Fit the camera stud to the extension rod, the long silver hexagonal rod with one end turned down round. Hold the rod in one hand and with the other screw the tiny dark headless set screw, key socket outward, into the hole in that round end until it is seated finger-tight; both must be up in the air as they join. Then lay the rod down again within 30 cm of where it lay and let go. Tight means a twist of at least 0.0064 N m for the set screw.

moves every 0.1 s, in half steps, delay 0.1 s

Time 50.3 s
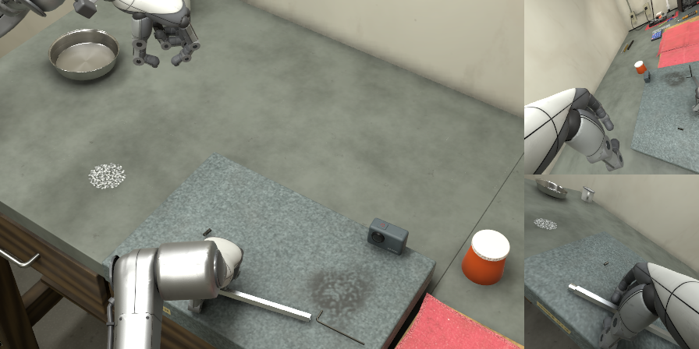C546 R482756436489599503539501592015t516529622i518572623m507547580r489543572e457732329 L464692497500600500402500481007t517466622i518432624m507453580r489456572e386694540

Rt501505500i500496501
hold
Rt501505500i501495500
Rt501505500i501495500
Rt501505500i501495500
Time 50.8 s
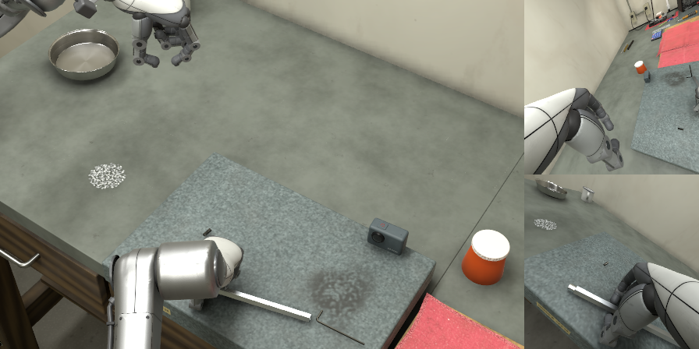C546 R482756436489599504539501592008t517533622i518569624m507547580r489543572e457732329 L464692497500600500402500481007t517466622i518432624m507453580r489456572e386694540

Rt501505500i499500500
Rt501505500
Rt500504499i500495498m500500499r500500499
R498498498t501513494i503484493m500500497r500500497
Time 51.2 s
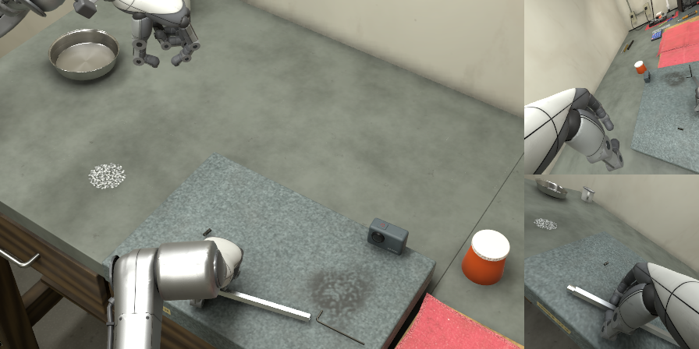C546 R481756436489599503539501592001t518540622i518567623m507547580r489544572e457732329 L464692497500600500402500481007t517466622i518432624m507453580r489456572e386694540

Rt502522489i505475486m500500496
Rt503526487i506474484m500500496r500500497
R498500498t502523489i504478487m500500497r500500497
Rt502520491i504482490m500500497r500500497
